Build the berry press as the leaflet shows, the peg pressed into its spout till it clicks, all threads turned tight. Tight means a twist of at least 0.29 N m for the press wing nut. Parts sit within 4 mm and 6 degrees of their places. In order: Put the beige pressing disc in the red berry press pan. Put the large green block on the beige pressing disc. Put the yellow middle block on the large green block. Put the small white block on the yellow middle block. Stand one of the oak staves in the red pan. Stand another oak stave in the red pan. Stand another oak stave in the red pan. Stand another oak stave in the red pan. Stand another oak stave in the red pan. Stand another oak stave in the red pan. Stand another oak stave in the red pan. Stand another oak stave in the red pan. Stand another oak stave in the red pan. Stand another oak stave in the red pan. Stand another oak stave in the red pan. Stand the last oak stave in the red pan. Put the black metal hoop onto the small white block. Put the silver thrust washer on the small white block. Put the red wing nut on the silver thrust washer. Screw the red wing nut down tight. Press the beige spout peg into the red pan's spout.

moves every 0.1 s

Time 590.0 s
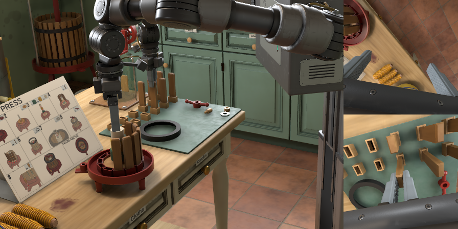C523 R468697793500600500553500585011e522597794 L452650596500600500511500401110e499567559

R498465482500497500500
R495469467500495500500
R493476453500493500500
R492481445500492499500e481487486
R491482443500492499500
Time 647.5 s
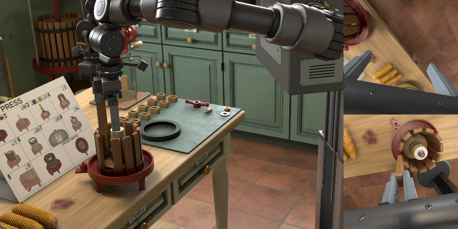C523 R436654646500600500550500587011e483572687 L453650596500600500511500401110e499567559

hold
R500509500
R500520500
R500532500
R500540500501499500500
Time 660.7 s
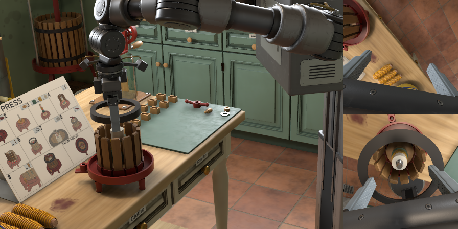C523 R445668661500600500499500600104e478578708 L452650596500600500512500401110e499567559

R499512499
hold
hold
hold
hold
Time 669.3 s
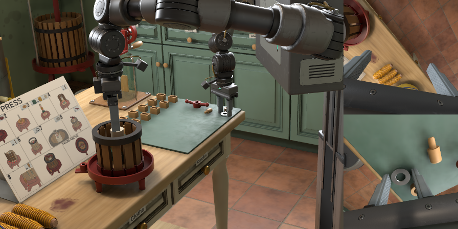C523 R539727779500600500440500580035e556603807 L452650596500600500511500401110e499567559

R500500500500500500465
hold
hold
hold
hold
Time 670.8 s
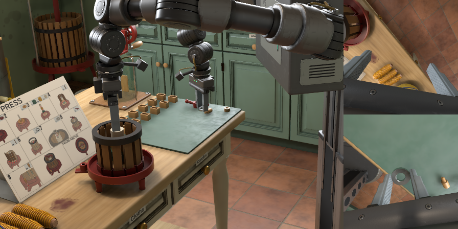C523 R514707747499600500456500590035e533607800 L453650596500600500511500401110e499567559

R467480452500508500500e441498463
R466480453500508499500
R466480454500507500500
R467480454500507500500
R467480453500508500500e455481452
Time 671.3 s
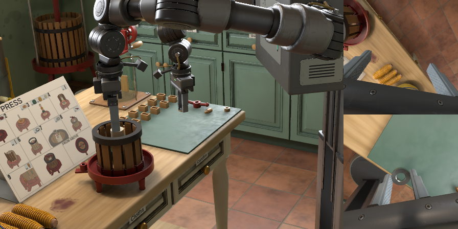C523 R495697724500600500468500595035e506605782 L452650596500600500512500401110e499567559

R467480453500508500500e458475449
R467480454500507500500e466480452
R467480453500507500500e472482455
R467479453500508500500e475480454
R467480453500508500500e478478452
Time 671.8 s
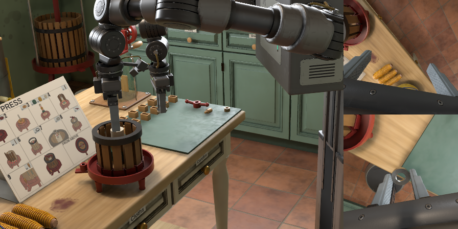C523 R477687701500600500482500598035e487594758 L452650596500600500512500401110e499567559

R467480454500507500500e482475450
R466480453500507501500
R467479453500508501500
R468480454500508500500
R467480453499508500500e495480448
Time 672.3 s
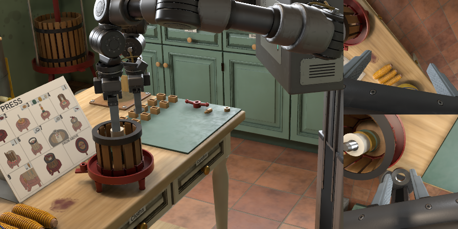C523 R459677678501600500495500600035e479585734 L453650596500600500512500401110e499567558

R467481454500507501500e498479446
R469483457500507501500
R473488462500506501500
R481499474500504501500
R489508486
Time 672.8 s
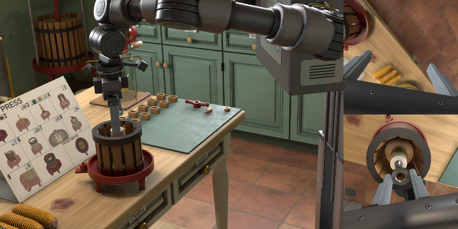C523 R445672661500600501505499600035e477580709 L453650596500600500512500401110e499567559

R496509495499501500500
hold
hold
hold
hold
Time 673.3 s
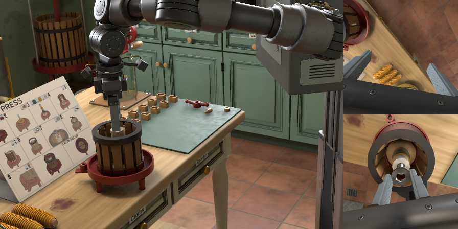C523 R445674660500600500506500600035e477582708 L453650596500600500511500401110e499567559

R499504500501500500500
R499509501
R499512501
R500512500
R500513500
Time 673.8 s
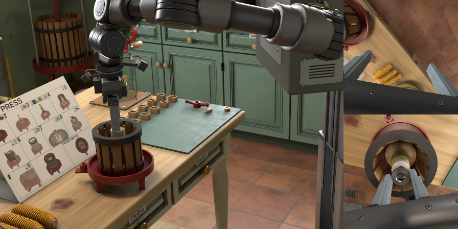C523 R444678660500600501506499600035e477585707 L452650596500600500511500401110e499567559

R500515500
R500514500
R501511500500500500515
hold
R500501500
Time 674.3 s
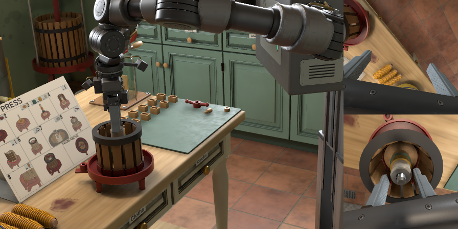C523 R444684660500600501506499600050e476589706 L452650596500600500511500401110e499567559

hold
R500500500
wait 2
R500489500
R501478501
R502466505
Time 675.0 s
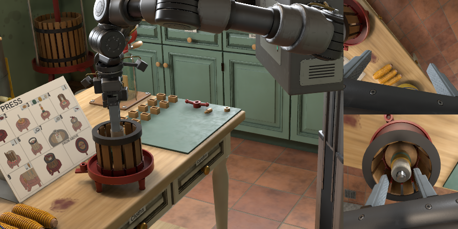C523 R444680660500600501506500600050e477586707 L452650596500600500511500401110e499567559

R506464511500500500496
R510472522500502500500
R514487534500504500500
R517503545500505500500e501497546
R519513550500505499500e503502550
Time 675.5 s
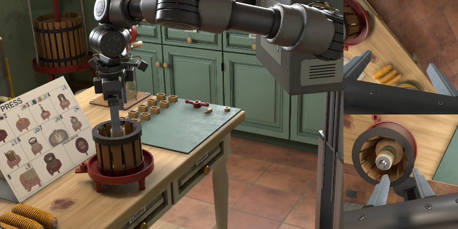C523 R450670673499600501510500599046e478579723 L453650596500600500512500401110e499567558

R521517551500505499500
R522518550500505499500
R522517550500505500500
R521518550500505500500
R521518551500505500500
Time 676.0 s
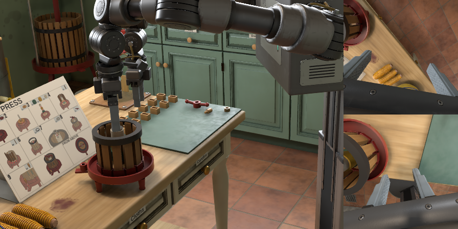C523 R462678698499600500519500598046e484584749 L453650596500600500511500401110e499567558

R521518551500505499500
R521518551500505499500
R521518550500504500500e524509544
R522518551501505500500
R521516550501505500500
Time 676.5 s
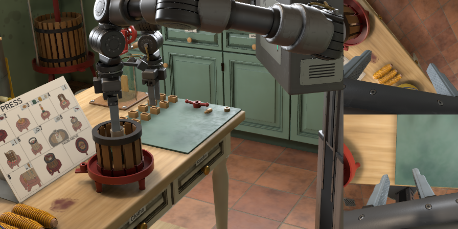C523 R474688723500600500527500596046e496589772 L452650596500600500511500401110e499567558

R521517550500505500500
R521517550500505500500
R521518551500505500500
R521518551500505500500
R521518551500505500500
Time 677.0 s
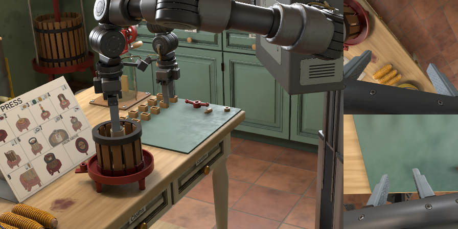C523 R486697749500600500536500593046e516596791 L452650596500600500511500401110e499567558

R521517551500505500500
R521517550500505500500
R521518551500505500500
R521518551500505500500
R521518551501505500500
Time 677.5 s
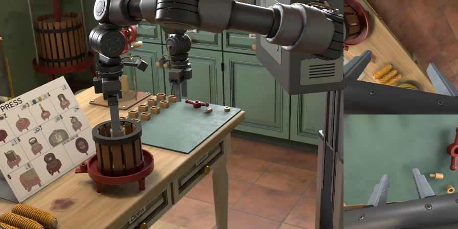C523 R498706774500600500544500590046e538600802 L453650596500600500511500401110e499567558

R521517550501505501500
R521517550500505501500
R520516548500504500500
R518515545500504500500
R514512535500503500500
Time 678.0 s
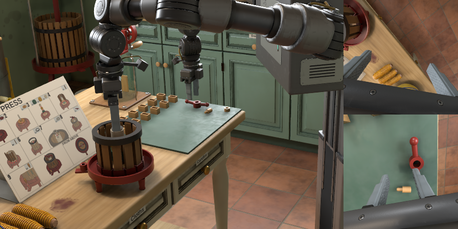C523 R509714798500600500551500586046e552601806 L453650596500600500512500401110e499567558

R510508524501503500500
R505503512
hold
hold
R500500499
hold
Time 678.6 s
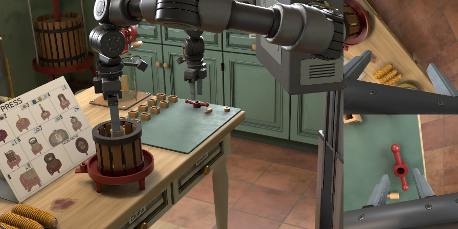C523 R512717804500600501553499585046e554601806 L453650596500600500511500401110e499567558

R500503500
R500509500
R500514500
R500518499
R500517499499500501500
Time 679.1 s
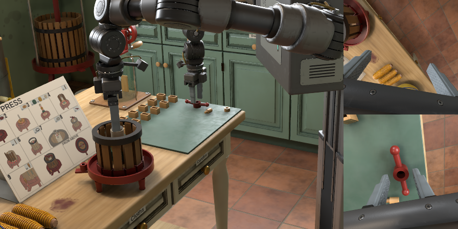C523 R512722804500600501553499585046e550603805 L453650596500600500511500401110e499567559

R501514500e495508497
R501508500
R501504500
hold
hold
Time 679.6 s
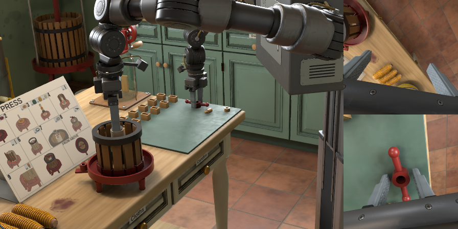C523 R512726804499600500553500585046e548605805 L453650596500600500511500401110e499567559

R500499500500500500460
R500500500500500500460
R500500500500500500460
R500500500500500500464
hold
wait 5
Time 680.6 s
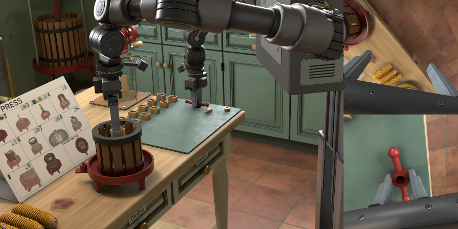C523 R512726804499600500553500585032e548605805 L453650596500600500511500401110e499567559

R500489498
R498479494
R493473481500498500500
R487474467500496500500
R482476455500496499500
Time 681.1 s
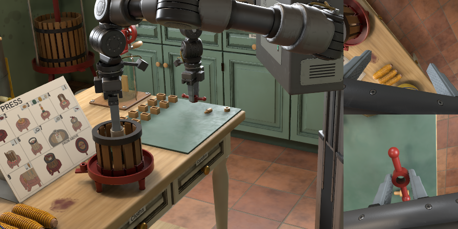C523 R508716795499600500550500587032e551602806 L453650596500600500511500401110e499567559

R479480450500496499500
R477481447500495500500
R478482447500495500500
R479481447500495500500
R480481447500495500500e461500482
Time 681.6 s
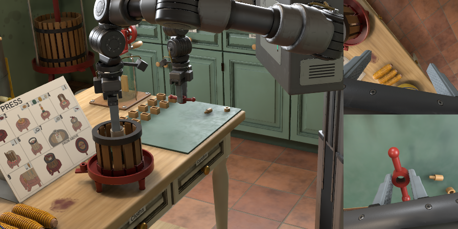C523 R496706770499600500543500590032e538603802 L453650596500600500511500401110e499567559

R479481447500495500500e458496479
R478481447500495500500e456496475
R478482448500495499500
R479482447500495500500
R479481447500495500500
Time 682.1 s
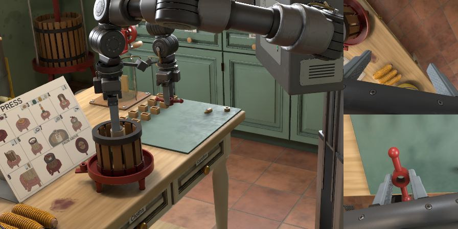C523 R483697744499600501535500594032e516602790 L452650596500600500511500401110e499567559

R479481447499495500500
R479481446499495500500e460490459
R479482448500495500500e461481456
R479481448500495500500e463481454
R479481448500495500500e469479452
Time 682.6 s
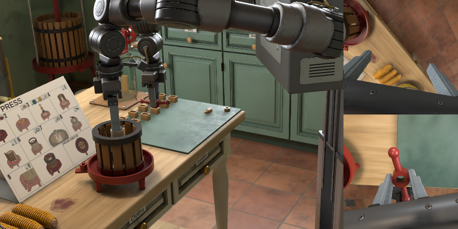C523 R471688717500600500526500597032e495595770 L452650596500600500512500401110e499567558

R479481447500495500500e472477451
R479481448500495500500e476481449
R479479448500495500500e480485450
R479481447500495500500e483483447
R479482448500495501500e487479446
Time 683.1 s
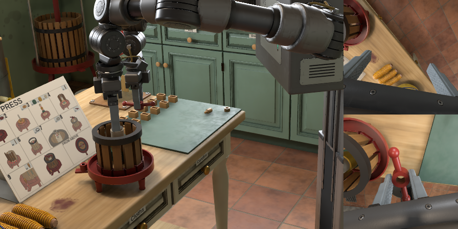C523 R459679691500600501518499598032e482586745 L452650596500600500511500401110e499567559

R479481448499495501500e491481447
R479480447499495501500
R479481448500495500500
R481485451500496500500
R483490457500496501500
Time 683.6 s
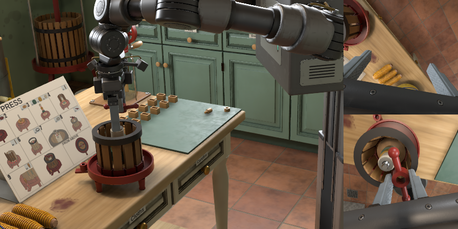C523 R448670666500600500510500600032e477580718 L452650596500600500511500401110e499567559

R488500471
R493508485
R498508495
hold
R500500500
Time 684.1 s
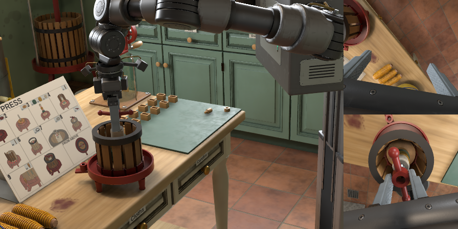C523 R445672660499600500508500600032e477582708 L452650596500600500511500401110e499567559

R500499500500499500500
hold
hold
hold
R500503501
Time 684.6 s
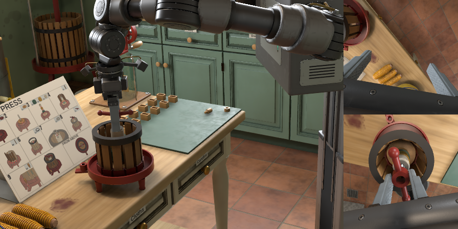C523 R444672660499600500507500600032e477582708 L452650596500600500511500401110e499567559

R500507501500500499500
R501508500
R500507500
R500507500
R501506501
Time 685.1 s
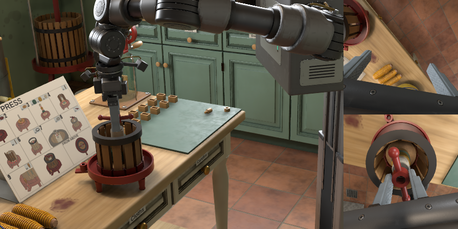C523 R444677660500600500507500600032e477584707 L452650596500600500511500401110e499567559

R501504500
hold
hold
hold
R501501500500523500500
R501501500500545500500e499507502
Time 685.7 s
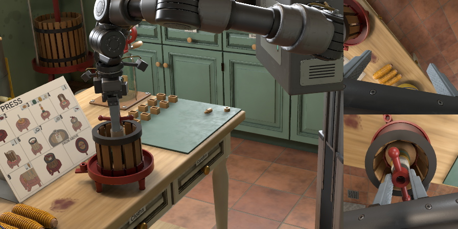C523 R444677661500600500517500599032e477586708 L453650596500600500511500401110e499567559

R501501500500557500500e499505501
R501501500500558500500e500500499
R501501499500557500500e500501500
R501500499500557500500e500501500
R501500499500557500500e500501500
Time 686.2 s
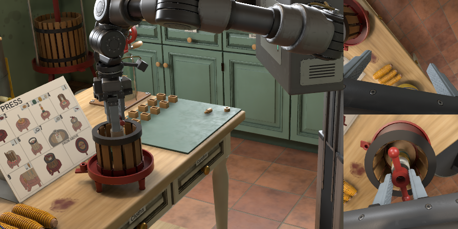C523 R444677661500600500592500539032e477587708 L453650596500600500511500401110e499567558

R501500499500557500500e500500500
R501500499500557500500e500500500
R501500499500553500540e500499500
R501500499500534500540
R501500499500514500540
